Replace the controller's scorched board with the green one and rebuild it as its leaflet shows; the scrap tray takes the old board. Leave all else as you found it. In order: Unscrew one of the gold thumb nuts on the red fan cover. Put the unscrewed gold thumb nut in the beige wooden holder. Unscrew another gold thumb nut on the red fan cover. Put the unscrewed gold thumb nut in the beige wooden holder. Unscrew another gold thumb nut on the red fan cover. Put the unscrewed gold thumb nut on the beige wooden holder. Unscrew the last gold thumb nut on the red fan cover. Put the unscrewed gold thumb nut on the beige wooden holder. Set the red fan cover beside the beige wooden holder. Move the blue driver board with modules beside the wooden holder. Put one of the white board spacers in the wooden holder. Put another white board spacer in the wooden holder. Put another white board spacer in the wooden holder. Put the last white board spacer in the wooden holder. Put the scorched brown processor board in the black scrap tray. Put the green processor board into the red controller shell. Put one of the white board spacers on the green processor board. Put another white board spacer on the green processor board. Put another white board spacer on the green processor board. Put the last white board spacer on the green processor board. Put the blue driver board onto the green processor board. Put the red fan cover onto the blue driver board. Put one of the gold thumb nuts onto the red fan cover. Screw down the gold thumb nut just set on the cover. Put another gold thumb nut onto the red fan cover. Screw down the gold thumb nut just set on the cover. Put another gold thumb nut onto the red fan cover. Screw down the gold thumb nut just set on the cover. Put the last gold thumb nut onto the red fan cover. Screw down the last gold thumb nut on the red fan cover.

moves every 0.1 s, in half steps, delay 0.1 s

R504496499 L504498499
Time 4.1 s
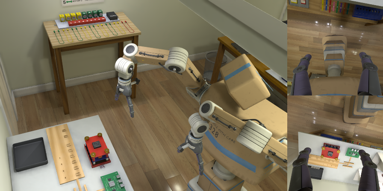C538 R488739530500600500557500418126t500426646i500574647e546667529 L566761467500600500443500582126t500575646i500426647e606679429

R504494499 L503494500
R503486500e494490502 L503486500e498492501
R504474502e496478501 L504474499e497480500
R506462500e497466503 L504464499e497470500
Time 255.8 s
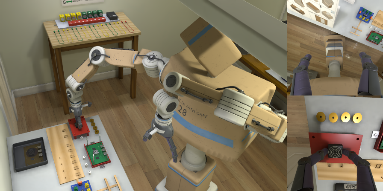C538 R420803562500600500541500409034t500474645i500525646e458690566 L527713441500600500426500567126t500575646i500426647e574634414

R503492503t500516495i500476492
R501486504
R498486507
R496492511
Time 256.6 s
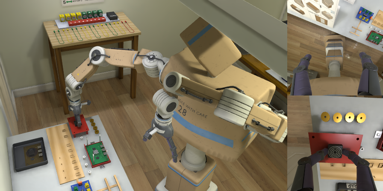C538 R419803565500600500541500409034t500474645i500525646e458691566 L527713441500600500426500567126t500575646i500426647e574634414

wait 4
Rt500512496i500482494
Rt500504499i500494499
Rt500499500i500501500
Rt500497500i500503500
Rt500496500i500504500
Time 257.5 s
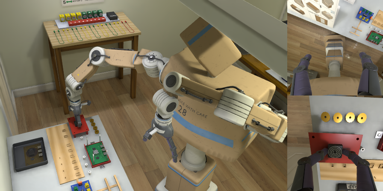C538 R419803565500600500541500409037t500472646i500526647e458691566 L527713441500600500426500567126t500575646i500426647e574634414

hold
Ri500503500
Rt500499500
R504494499i500502500
R504478499t500499500
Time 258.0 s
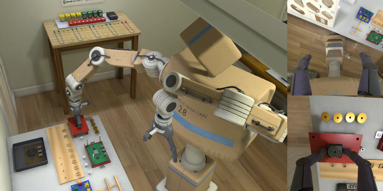C538 R419803565500600501541500409045t500469646i500530647e458690566 L527713441500600500426500567126t500575646i500426647e574634414

R504462499498496501500
R506464489498474501500
R510476478500448500500
R515490471500428500500
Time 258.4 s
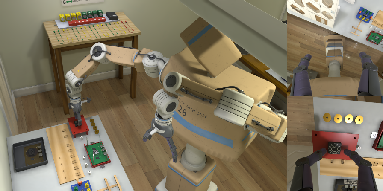C538 R420797563499600500553500415046t500468646i500531647e460686570 L527713441500600500426500567126t500575646i500426647e574634414

R515496468500416500500
R515498466500412500500
R515498466500414500500
R516498467500412500500
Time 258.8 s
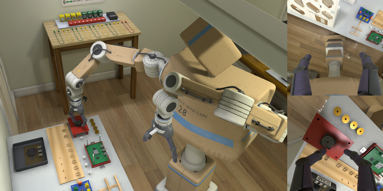C538 R422797556499600500593500463046t500468646i500531647e459686569 L527713441500600500426500567126t500575646i500426647e574634414

R518498466500412500500
R516500467500416500500
R516504467500422500500
R518514466500450500500
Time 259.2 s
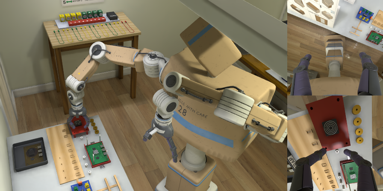C538 R425798548500600500596500527046t500468646i500531647e458686567 L527713441500600500426500567126t500575646i500426647e574634414

R519522467
R513516481
hold
R504498499
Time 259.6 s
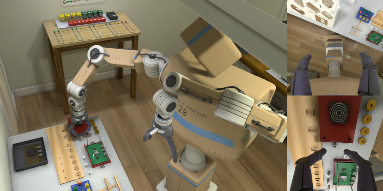C538 R428802543500600500591500541046t500468646i500531647e457688564 L527713441500600500426500567126t500575646i500426647e574634414

hold
R503498500t500505500i500494500
R503514500t500501500i500498500
R503530500500498500500t500506499i500490498
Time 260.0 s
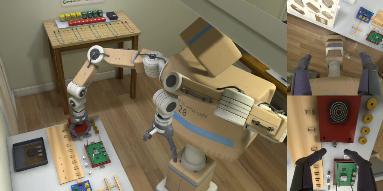C538 R428802543500600499591500541042t500470646i500529647e456689563 L527713441500600500426500567126t500575646i500426647e574634414

R501532502t500504500i500495500
R503524500
R503520500t500503501i500497501
R503516500t500504501i500496501
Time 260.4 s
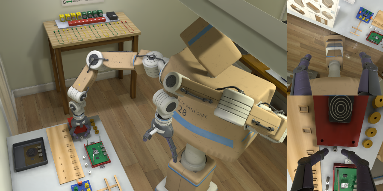C538 R427810543500600500591500541032t500475646i500524646e456694559 L527713441500600500426500567126t500575646i500426647e574634414

Rt500504500i500497500
R503498500t500506498i500491497
Rt500502500i500499500
hold
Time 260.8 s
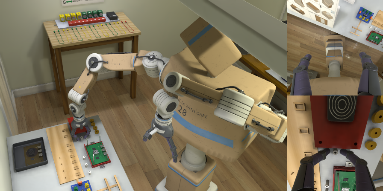C538 R427812543500600499591500541020t500480645i500517645e456695558 L527713441500600500426500567126t500575646i500426647e574634414

Rt500503501i500498501
Rt500504500
Rt500505500i500495500
Rt500505500i500495500
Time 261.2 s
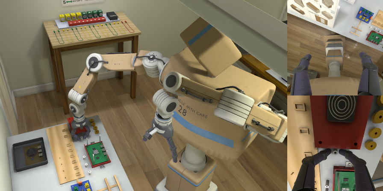C538 R427812543500600500591500541016t500483646i500516646e456694558 L527713441500600500426500567126t500575646i500426647e574634414

Rt500505500i500496500
Rt500505500i500495500
Rt500502499i500496498
Rt500505497i500490495
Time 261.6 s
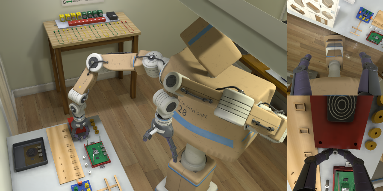C538 R427812543500600500591500541009t500487647i500513647e456694558 L527713441500600500426500567126t500575646i500426647e574634414

Rt500509495i500484492
Rt500510495
Rt500510496
Ri500486494
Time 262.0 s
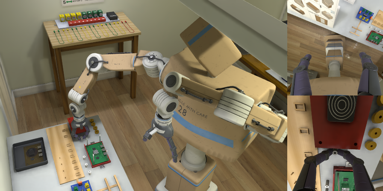C538 R427812543500600500591500541007t500488645i500511646e456694558 L527713441500600500426500567126t500575646i500426647e574634414

hold
hold
R503480500
R503460500501500502500
R502438499
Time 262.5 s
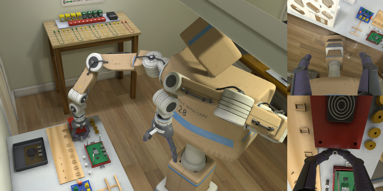C538 R427809543500600500591500541007t500488645i500511646e456692560 L527713441500600500426500567126t500575646i500426647e574634414

R503424500
R504424499
R506432498502506499500
R509448489500532497500
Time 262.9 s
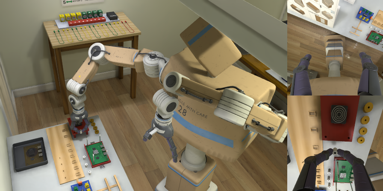C538 R428794543499600500591501541007t500488645i500511646e459684569 L527713441500600500426500567126t500575646i500426647e574634414

R516466478500562497500
R520474472500578500500
R523480472500584500500
R523484469500588500500
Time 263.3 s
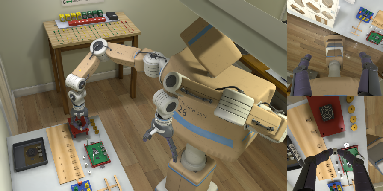C538 R430787538499600500600501495007t500488645i500511646e459683570 L527713441500600500426500567126t500575646i500426647e574634414

R525490468500588500500
R526494466499586498500e487500479
R526496466499586498500
R523498466500584500500
